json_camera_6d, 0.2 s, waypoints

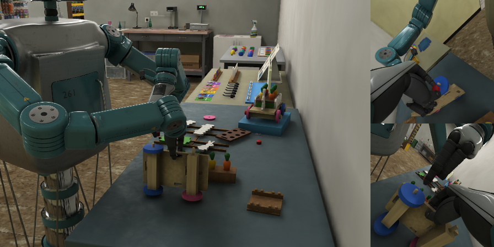R -29 91 1070, 2 86 51, 21 -50 84, 5, tips 17 41 122, 23 62 126, 6 59 125. L -84 22 1076, 1 95 31, 18 -30 94, 6, tips 16 -32 124, 16 -61 125, 7 -45 62. Base. Camera 1403, 0 -95 -32
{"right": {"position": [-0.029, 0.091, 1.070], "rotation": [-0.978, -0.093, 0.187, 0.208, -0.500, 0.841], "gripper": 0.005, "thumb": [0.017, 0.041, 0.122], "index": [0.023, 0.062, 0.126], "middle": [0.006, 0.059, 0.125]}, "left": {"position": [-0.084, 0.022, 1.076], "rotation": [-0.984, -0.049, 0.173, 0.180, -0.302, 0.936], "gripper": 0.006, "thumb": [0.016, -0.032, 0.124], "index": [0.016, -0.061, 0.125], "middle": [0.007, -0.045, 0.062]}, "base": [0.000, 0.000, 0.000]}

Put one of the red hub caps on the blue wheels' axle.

{"right": {"position": [-0.029, 0.091, 1.070], "rotation": [-0.978, -0.093, 0.186, 0.208, -0.501, 0.840], "gripper": 0.000, "thumb": [0.018, 0.048, 0.120], "index": [0.023, 0.057, 0.124], "middle": [0.006, 0.056, 0.124]}, "left": {"position": [-0.094, 0.035, 1.053], "rotation": [-0.969, -0.069, 0.238, 0.248, -0.289, 0.925], "gripper": 0.000, "thumb": [0.017, -0.043, 0.121], "index": [0.017, -0.050, 0.122], "middle": [0.007, -0.045, 0.063]}, "base": [0.000, 0.000, 0.000]}
